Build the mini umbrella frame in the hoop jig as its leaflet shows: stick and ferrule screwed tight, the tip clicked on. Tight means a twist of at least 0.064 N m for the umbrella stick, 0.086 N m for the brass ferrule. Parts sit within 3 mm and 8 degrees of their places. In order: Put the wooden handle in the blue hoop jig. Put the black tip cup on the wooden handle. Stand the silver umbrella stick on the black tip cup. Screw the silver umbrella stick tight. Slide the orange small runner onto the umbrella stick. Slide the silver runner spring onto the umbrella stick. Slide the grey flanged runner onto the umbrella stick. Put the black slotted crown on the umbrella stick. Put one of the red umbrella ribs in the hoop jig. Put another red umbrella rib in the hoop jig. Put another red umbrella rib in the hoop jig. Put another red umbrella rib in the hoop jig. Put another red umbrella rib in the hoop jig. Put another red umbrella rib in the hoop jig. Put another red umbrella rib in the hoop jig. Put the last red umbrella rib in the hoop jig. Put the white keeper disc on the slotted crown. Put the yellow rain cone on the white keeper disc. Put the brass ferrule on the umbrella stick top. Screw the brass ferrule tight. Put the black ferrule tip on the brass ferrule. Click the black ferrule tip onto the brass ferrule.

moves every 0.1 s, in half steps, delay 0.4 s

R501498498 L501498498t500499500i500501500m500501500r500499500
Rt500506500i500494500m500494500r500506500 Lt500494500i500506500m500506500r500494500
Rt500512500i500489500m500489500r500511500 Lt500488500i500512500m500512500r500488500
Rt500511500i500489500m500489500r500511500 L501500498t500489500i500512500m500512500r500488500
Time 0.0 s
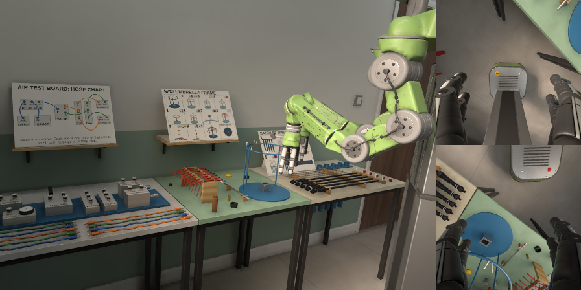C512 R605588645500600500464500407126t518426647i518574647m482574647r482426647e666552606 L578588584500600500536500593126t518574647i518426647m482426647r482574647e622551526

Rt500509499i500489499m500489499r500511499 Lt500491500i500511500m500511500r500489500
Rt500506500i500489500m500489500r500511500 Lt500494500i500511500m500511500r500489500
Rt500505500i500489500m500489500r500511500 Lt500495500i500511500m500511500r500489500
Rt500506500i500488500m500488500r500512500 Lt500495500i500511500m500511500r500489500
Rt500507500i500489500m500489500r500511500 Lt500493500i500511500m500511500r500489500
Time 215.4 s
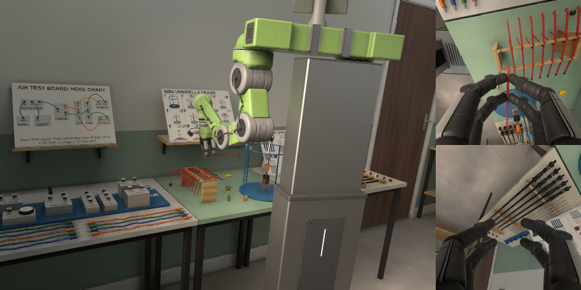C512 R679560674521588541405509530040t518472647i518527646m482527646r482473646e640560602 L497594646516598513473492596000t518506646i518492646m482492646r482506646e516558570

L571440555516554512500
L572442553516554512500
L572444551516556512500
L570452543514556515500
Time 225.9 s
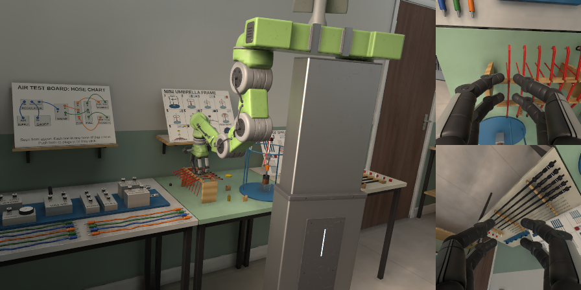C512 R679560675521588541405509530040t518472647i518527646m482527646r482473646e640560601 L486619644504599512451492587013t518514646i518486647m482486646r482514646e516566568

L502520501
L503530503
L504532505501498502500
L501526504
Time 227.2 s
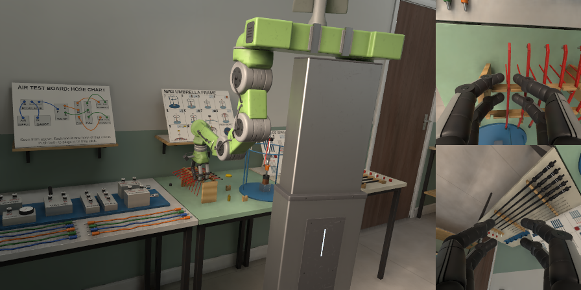C512 R679560674521588541405509530040t518472647i518527646m482527646r482473646e640560601 L487627646504599512450491586013t518514646i518486647m482486646r482514646e517568568

Lt500496500i500505500m500504500r500496500
Lt500501500i500501499m500505500r500495500
Lt500497498i500506497m500505498r500495498
Lt500491496i500514493m500512494r500488494
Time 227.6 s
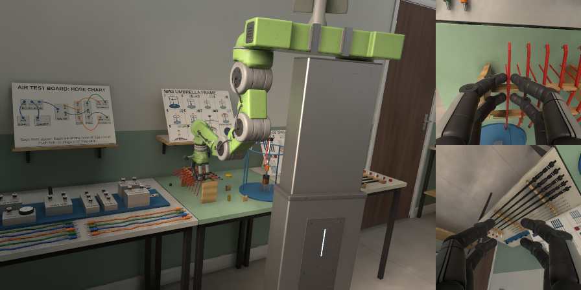C512 R679560675521588541405509530040t518472647i518527646m482527646r482473646e640560601 L487627646504599512450491586003t518510646i518491647m482490646r482510646e517568568

Lt500486494i500520490m500518490r500482490
Lt500486494m500518490r500481490
hold
Li500519490
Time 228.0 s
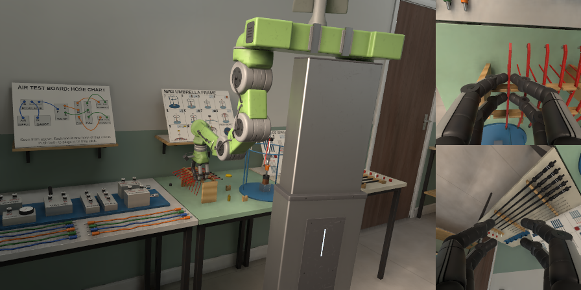C512 R679560674521588541405509530040t518472647i518527646m482527646r482473646e640560601 L487627646504599512450491586001t518509646i518492647m482492647r482508647e517568568

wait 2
L501494498
L502484499
L507466502498500499500
L512446505497502497500
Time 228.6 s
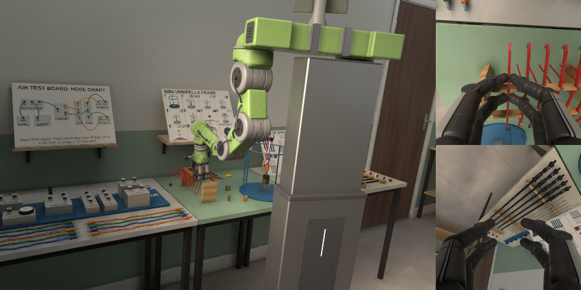C512 R679560674521588541405509530040t518472647i518527646m482527646r482473646e640560601 L487627646504599512450491586000t518508646i518493646m482493646r482507646e517568568

L515424510495502495500
L520408511493502496500
L528404513491506498500
L540410516492514500500
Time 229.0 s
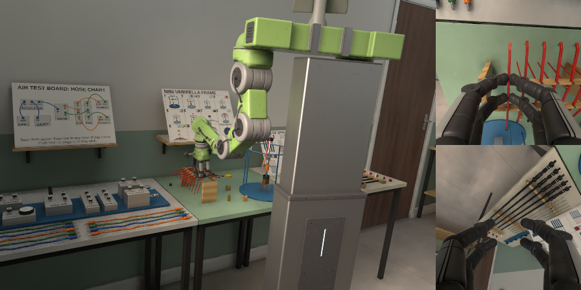C512 R679560674521588541405509530040t518472647i518527646m482527646r482473646e640560601 L488622647504599511450492586000t518508646i518493646m482493646r482507646e517567569

L559418519495524505500
L576426519497534511500
L586432520498542515500
L589434521498546517500
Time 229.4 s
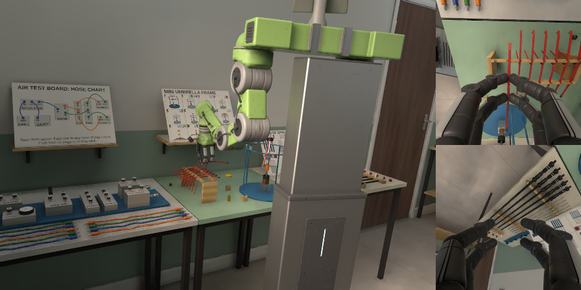C512 R679560675521588541405509530040t518472647i518527646m482527646r482473646e640560601 L493604649506600506453497588000t518508646i518493646m482493646r482507646e516560574

L589436521501546518500
L588436519500546516500
L590438519500544516500
L592440518500544515500e542464526
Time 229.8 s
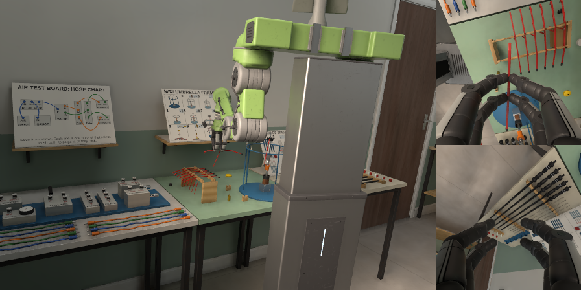C512 R679560674521588541405509530040t518472647i518527646m482527646r482473646e640560601 L509588654498600504478496597000t518508646i518493646m482493646r482507646e521551578

L593444516499544513500
L595446514499544513500
L596446511497542513500
L598448509497542513500
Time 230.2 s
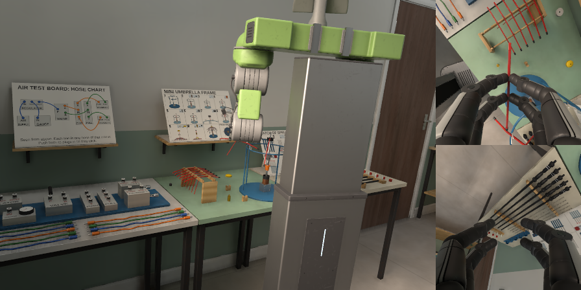C512 R679560675521588541405509530040t518472647i518527646m482527646r482473646e640560601 L528575658486599507511495599000t518508646i518493646m482493646r482507646e529541582

L598448509501542512500
L597452505505544511500
L598454500509544512500e551488503
L598460496515544510500
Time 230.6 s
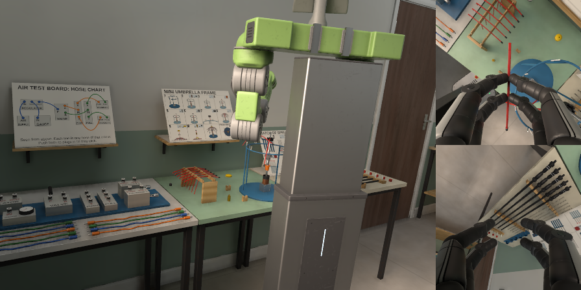C512 R679560675521588541405509530040t518472647i518527646m482527646r482473646e640560601 L546565662480597510539499592000t518508646i518493646m482493646r482507646e539532586

L598480496517544510500
L589502499520542511500
L565532503517534508500
L541556507512522505500
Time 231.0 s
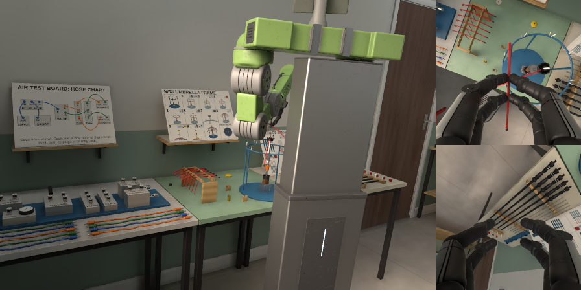C512 R679560675521588541405509530040t518472647i518527646m482527646r482473646e640560601 L569554664475594522568502573000t518508646i518493646m482493646r482507646e549525588

L513570511507512502500
L495576514
L486576516
L487572514
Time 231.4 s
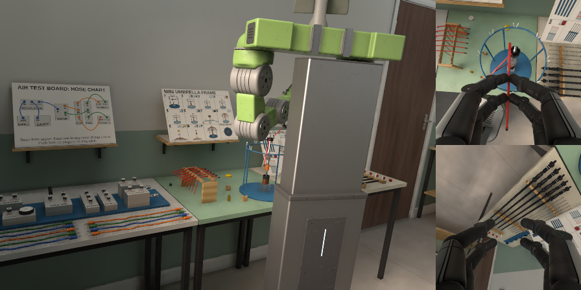C512 R679560674521588541405509530040t518472647i518527646m482527646r482473646e640560601 L586556665476589539586500552000t518508646i518493646m482493646r482507646e558531585

L490554509
L493536506
L494516502
hold
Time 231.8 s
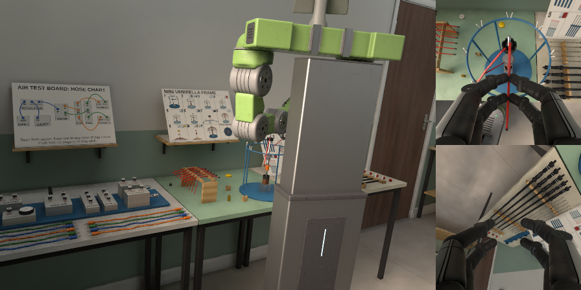C512 R679560675521588541405509530040t518472647i518527646m482527646r482473646e640560602 L586572668476588541587500549000t518508646i518493646m482493646r482507646e557541584

hold
hold
hold
hold
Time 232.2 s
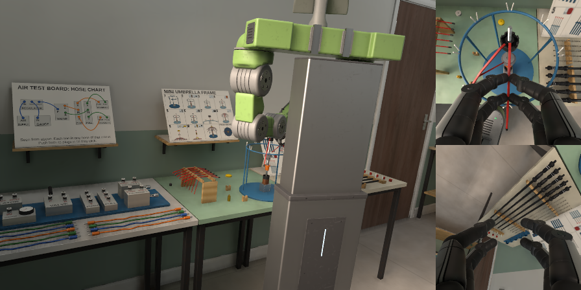C512 R679560675521588541405509530040t518472647i518527646m482527646r482473646e640560602 L586579670477588542587500549000t518508646i518493646m482493646r482507646e556546584

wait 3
L498502499t500487493i500518491m500517491
L496506501
L497508503
L496510501
L496508499
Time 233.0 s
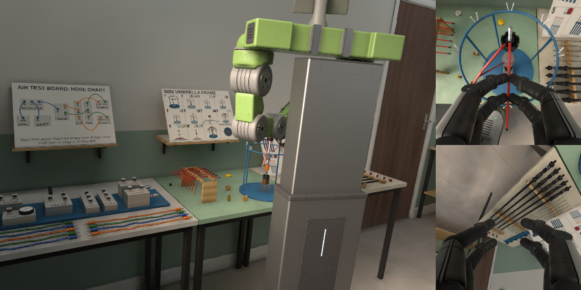C512 R679560675521588541405509530040t518472647i518527646m482527646r482473646e640560602 L585579670477588542587500549000t518508646i518493646m482493646r482507646e556546584

L498504499
hold
hold
hold
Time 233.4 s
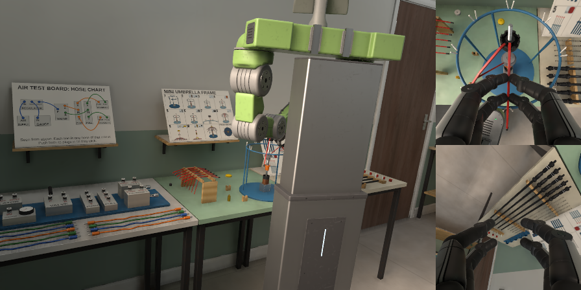C512 R679560675521588541405509530040t518472647i518527646m482527646r482473646e640560602 L585581671477588542587500549000t518507646i518493646m482493646r482507646e556547584

L498500499
L496502501
L496504501
L496504501
L498504499
L499504496
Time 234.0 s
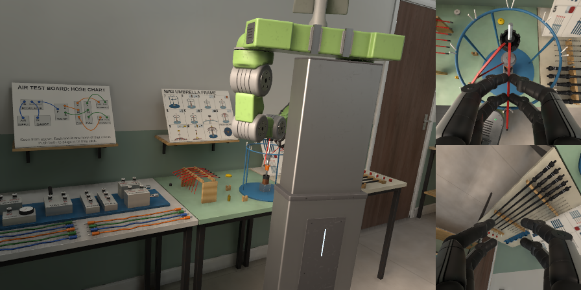C512 R679560675521588541405509530040t518472647i518527646m482527646r482473646e640560602 L585582671477588542587500549000t518507646i518493646m482493646r482507646e556547584

L500504494
hold
L499502496
hold
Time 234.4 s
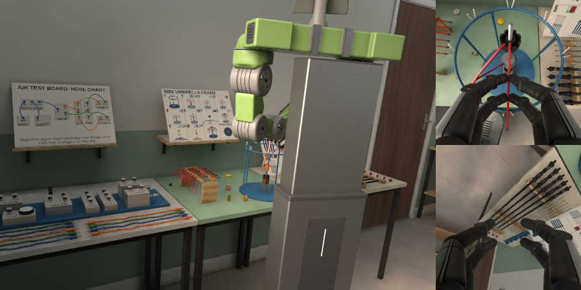C512 R679560675521588541405509530040t518472647i518527646m482527646r482473646e640560602 L584583672477588542587500549000t518507646i518493646m482493646r482507646e555548585

hold
hold
Rt500506500i500495500m500495500r500505500 Lt500494497i500510496m500509496r500490495
Rt500511500i500489500m500489500r500511500 Lt500499500i500501500m500501500r500499500
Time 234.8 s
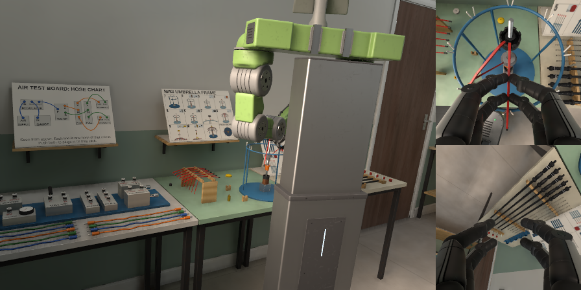C512 R679560675521588541405509530040t518472647i518527646m482527646r482473646e640560602 L585584671477588542587500549000t518507646i518493646m482493646r482507646e555548584

Rt500512500i500488500m500488500r500512500 Lt500501500i500499500m500499500r500501500
Rt500504499i500494499m500494499r500506499 Lt500501500i500498500m500499500r500501500
Rt500515494i500479491m500479491r500521491 Lt500502499i500498499m500498499r500502499
Rt500502500i500497500m500497500r500503500
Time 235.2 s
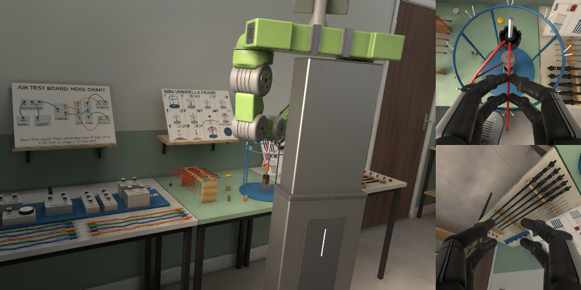C512 R679560675521588541405509530038t518473647i518527646m482527646r482473646e640560602 L585584671477588542587500549000t518508646i518493646m482493646r482507646e555548584

Rt500511496i500485494m500485494r500515494 Lt500502500r500502500
Rt500495503i500507504m500507504r500493504 Lt500501500i500498500m500499500
Ri500506503 Lt500501501m500498501
hold
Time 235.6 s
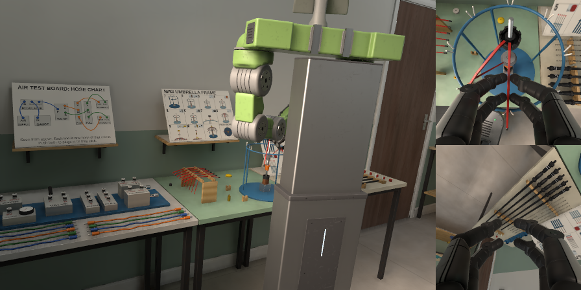C512 R679560675521588541405509530013t518485645i518514645m482514645r482486645e640560602 L585584671477588542587500549003t518510646i518490647m482491646r482510646e555548584

R491496496502504499500 L499494496i500499500r500501500
R479490493501514498500e481494493 L500488494t500501500e501500502
R459484493502528493500 L499478490499498498500
R435476491506540490500 L494462485501496498500
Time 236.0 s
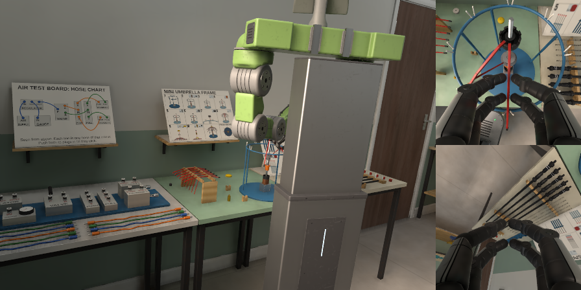C512 R679560675521588541405509530007t518488646i518510645m482511645r482489645e640560602 L585584671477588542587500549007t518511646i518489646m482489646r482511646e555548584

R422472488511550489500 L475452484502490493500t500505500i500494500m500494500r500506500
R416468488513554486500 L447446488504478484500t500511500i500489500m500489500r500511500
R416468490515554486500 L421450490504468478500t500514500i500485500m500485500r500515500
R419470491517552485500 L405456493505460474500t500511500
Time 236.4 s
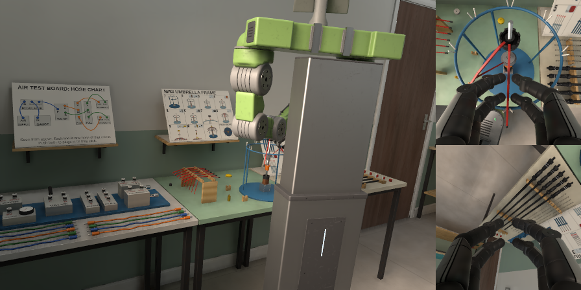C512 R675559674527588540409510540012t518486646i518514646m482514646r482486646e636560600 L585582670477588542587499549008t518512647i518488646m482488647r482512646e555548584

R431474492515544488500 L397460495507456471500
R448480493512532491500 L395460493505456472500
R469488494507520494500 L395460493505456472500
R488496495503508497500 L395460493503456472500
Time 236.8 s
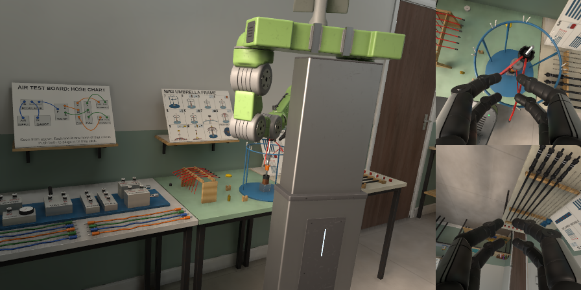C512 R659552672550580533431513572012t518486646i518514646m482514646r482486646e625559599 L575571668480589541579489561027t518522647i518479646m482479647r482521646e550547582

R499498496 L393460494503454472500
L395460493501454473500
L395462493501456473500
L397462493501458475500
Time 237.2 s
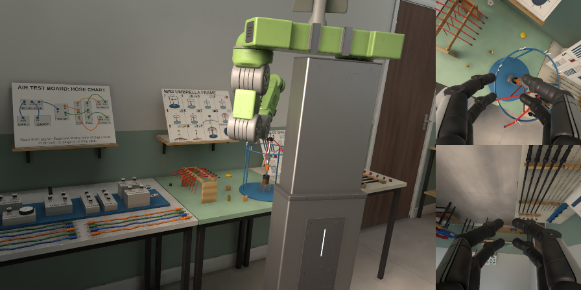C512 R648548671563573526452510587012t518486646i518514646m482514646r482486646e618555599 L554563667487591540552472581040t518528647i518472646m482472647r482528646e540547580

L414466495501464479500
L436474495500472484500
L464484495500484492500
L487494497499494498500
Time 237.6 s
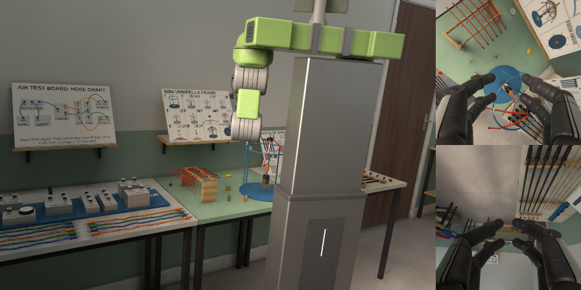C512 R648548670563573526453510588012t518486646i518514646m482514646r482486646e618555599 L532555666494592538517463591040t518528647i518472646m482472647r482528646e530545581

L499498498
hold
hold
hold
